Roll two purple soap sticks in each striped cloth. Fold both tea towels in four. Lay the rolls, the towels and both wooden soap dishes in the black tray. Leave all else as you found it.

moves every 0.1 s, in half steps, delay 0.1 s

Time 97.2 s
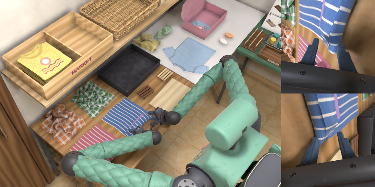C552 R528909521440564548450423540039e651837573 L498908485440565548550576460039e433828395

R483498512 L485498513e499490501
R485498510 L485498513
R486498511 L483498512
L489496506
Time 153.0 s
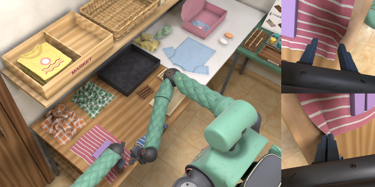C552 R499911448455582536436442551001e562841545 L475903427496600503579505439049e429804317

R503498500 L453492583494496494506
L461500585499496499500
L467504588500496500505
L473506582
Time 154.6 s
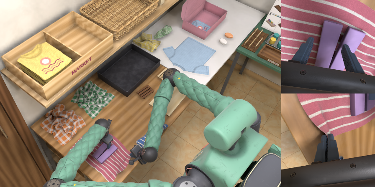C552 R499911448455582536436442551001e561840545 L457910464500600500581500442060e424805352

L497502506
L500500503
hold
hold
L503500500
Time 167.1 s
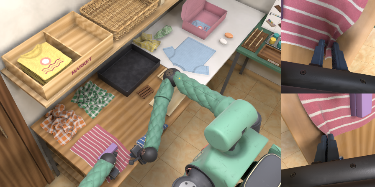C552 R499911448455582536436443551001e562840545 L469917416500600500582500443017e432810307

hold
L499502501501500501497
L497502503
L497502503500500500495
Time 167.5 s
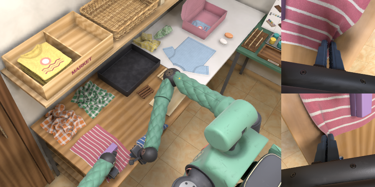C552 R499911448455582536436442551001e562840545 L468917416500600500582500443007e432810307

hold
L500502503
hold
L500500503
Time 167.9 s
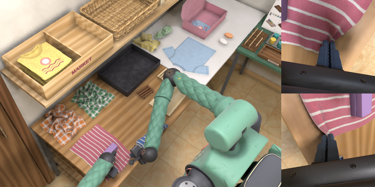C552 R499911448455582536436442551001e562840545 L468917416500600500582500443002e432810308

hold
L501502501
hold
hold
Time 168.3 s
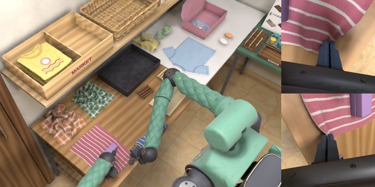C552 R499911448455582536436442551001e561840545 L467917417500600500582500443002e432810308

hold
R496486510493500490500 L500484503500506500500
R488474519486500483500 L496468507500510500500
R482464521483500480500 L494456511496508496500
R485464519483500480500 L494458511493504493500
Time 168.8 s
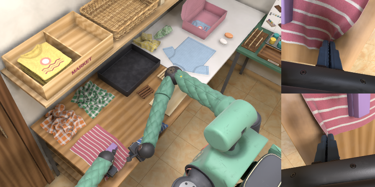C552 R497908451462587531432451555001e564838547 L466913418501600500580499440002e432809307

R485462516484500482500 L490460510491502489500
R483462514484500482500 L487464510491500489500
R480466514486500480500 L486470511491500489500
R479470519484500479500 L485474516489500489500
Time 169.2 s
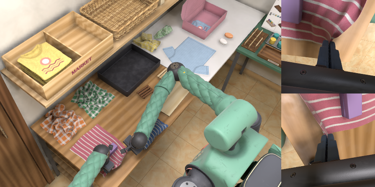C552 R494901454474594521427467559001e567834551 L464906420508599494579490439002e432806309

R476474522481502479500e507496504 L482474519489500486500e488486538
R475476523481502479500e507492507 L480474520489500486500
R473478524481500479500e503494503 L479476519489500486500
R473480524483498480500e500496500 L476480519489500486500
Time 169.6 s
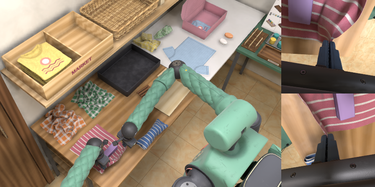C552 R488896458489599509423486563001e569831553 L460901423518597486577478441002e430803314

R473488524481500479500 L478486520489500486500
R472492523483500478500 L478490520489500486500
R473496524483500478500 L479494519486500486500
R473500524483500478500 L480498517487500485500
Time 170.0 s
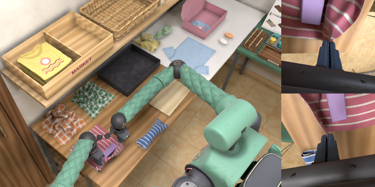C552 R482894463505600496422506563001e569831554 L454899427528594478574465443002e428802321

R473504524481500479500 L483502517489500486500
R473506522481500479500 L482502516489500486500
R476508522483500478500 L482504516487500487500
R479512519483500478500 L483506514489500486500
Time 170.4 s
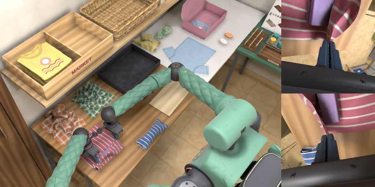C552 R476895468520596483425526561001e568834551 L450900431537588470570452447002e426803329

R480516517483500478500 L486508514489500486500
R482522516481500479500 L487510513489500486500
R485528516481500479500 L489514511489500486500e494516558
R487532513483500478500e471534466 L490518510490500487500e496518555
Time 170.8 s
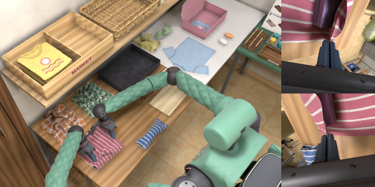C552 R471900472535589471431545556001e564839547 L447902434546581463564441451002e425806337

R492536509484500479500e471532464 L493518510490500490500
R496534507484500482500e476528465 L494516506491500492500
R501526501491500489500 L499512501
L501502501
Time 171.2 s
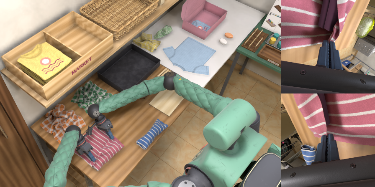C552 R469907474547579462438561550001e561846542 L445907435552575458560433455002e425808344

R503496500500500500500
hold
hold
hold
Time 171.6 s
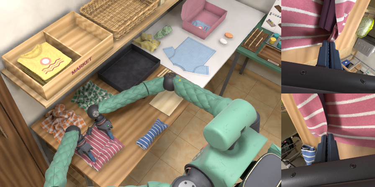C552 R469908473548579461439561550001e560847542 L445907436552575458560434455002e425809345

R499500501499500499500 L497498503499500499500
R497502503 L496498504
R497502503497500497500 L494500506497500497500
R500502503497500497500 L494500506497500497500
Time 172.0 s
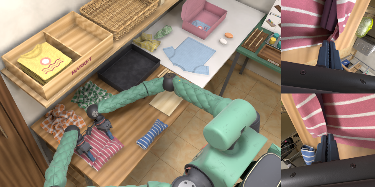C552 R469908474549578461439562549001e560847541 L444907436552574458559433456002e425809346

R500502503497500497500 L494498509499500496500
R499500504 L496498507
R499498501499500499500 L499498504499500499500
L500498500
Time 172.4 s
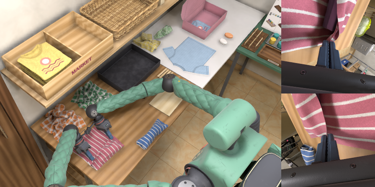C552 R468909475550577459440564548001e559848540 L442908438554572457558431456002e425810348

hold
hold
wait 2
R503498500500500500528 L503496500500500500528
hold
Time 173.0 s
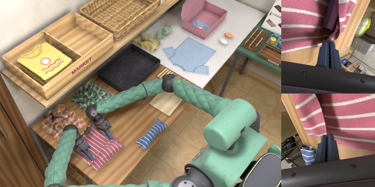C552 R468909475550576459441565548001e559848540 L442908438554572456557431457002e425810349

hold
hold
hold
hold
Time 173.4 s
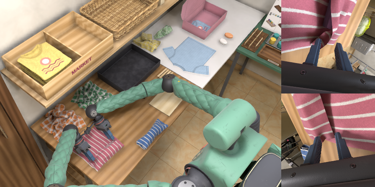C552 R468909475550576459441565548029e559848540 L442908438554572456557430457030e425810349

hold
hold
R489482511503500503500 L487484513503500506500
R475466523504500507500 L469472526509500511500
R468462527510500513500 L462468533514500517500
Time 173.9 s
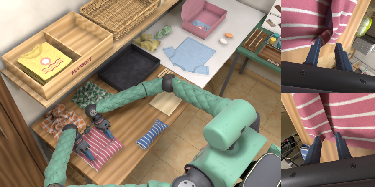C552 R466907476549577460440563549029e558848540 L440906439552574457559432456030e424810349

R471470527514500517500 L465474530516500521500e499482513
R473474524516500521500e489466503 L468478527519500524500
R475476526519500524500 L469480526522500527500
R475482523520500525500 L471484527523500528500
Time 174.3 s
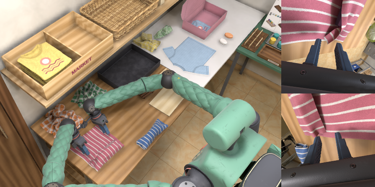C552 R459902482539586468433551554029e557841541 L432902445541585467568448448030e424805348

R473492522520500525500 L471494527523498528500
R471498522522502527500 L471500530523498528500
R469502523523504528508 L472504529522498529507
R471510524523504528500 L476508530522498529500
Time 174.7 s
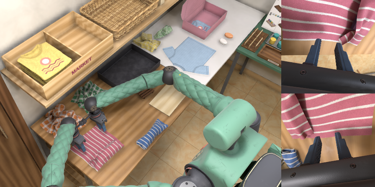C552 R453901486522596481426529561029e558835544 L426901451523596482576471443030e425802344

R471512524522504527505 L476510530522496529510
R469514523522504527500e493494496 L475514531522496527500
R468514522519504524500e486492492 L472516531519498524500
R465522524513502515500e480504483 L466524532513498515500
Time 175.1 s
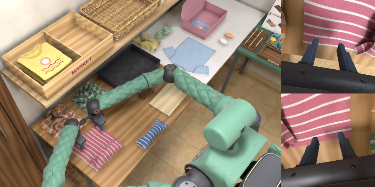C552 R446904491504600496425506565040e559832545 L420904458504600496581494442040e425802341

R465526524 L469528529
R480520517 L480518520
L494504509
hold
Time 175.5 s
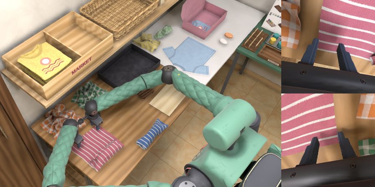C552 R440909495500600500425500566040e556833543 L414909463500600500582500442040e425804345

hold
hold
hold
R500512500 L501512499e499508521
